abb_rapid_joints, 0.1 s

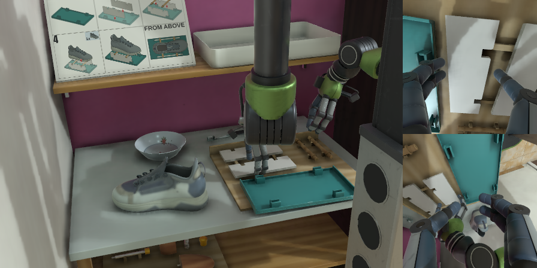R joints -21 -15 118 0 -65 -138, 394 -35 947, -7 44 -90, -97 17 16, 30, tips 0 -24 145, 12 23 147, -12 23 147. L joints -19 -1 82 -18 -44 -152, 491 104 799, -1 0 -100, 100 1 -1, 80, tips 0 49 146, 12 -48 147, -12 -48 147. Torso joints 750. Base. Camera -628 509 1458, 89 -19 -42, -23 -97 -5
T_ROB_R: MoveAbsJ [-21.1,-15.4,118.3,0.4,-65.0,-138.5], vmax, fine, tool0;
T_ROB_R: g_MoveTo 29.7;
T_ROB_R: Set_thumb [0.0,-23.9,145.3];
T_ROB_R: Set_index [11.5,22.9,146.9];
T_ROB_R: Set_middle [-11.5,22.8,146.6];
T_ROB_L: MoveAbsJ [-19.0,-1.5,82.1,-17.8,-43.9,-151.9], vmax, fine, tool0;
T_ROB_L: g_MoveTo 79.9;
T_ROB_L: Set_thumb [0.0,49.2,145.8];
T_ROB_L: Set_index [11.5,-47.9,147.0];
T_ROB_L: Set_middle [-11.5,-47.8,146.9];
Set_torso [749.7];
Set_base [0.0,0.0,0.0];

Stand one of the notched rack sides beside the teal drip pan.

T_ROB_R: Set_thumb [0.0,-24.0,145.2];
T_ROB_R: Set_index [11.5,22.0,146.2];
T_ROB_R: Set_middle [-11.5,22.6,146.8];
T_ROB_L: MoveAbsJ [-19.1,-1.2,80.3,-18.6,-42.7,-150.6], vmax, fine, tool0;
T_ROB_L: g_MoveTo 80.1;
T_ROB_L: Set_thumb [0.0,49.7,145.8];
T_ROB_L: Set_index [11.5,-48.3,147.0];
Set_base [0.0,-0.1,0.0];
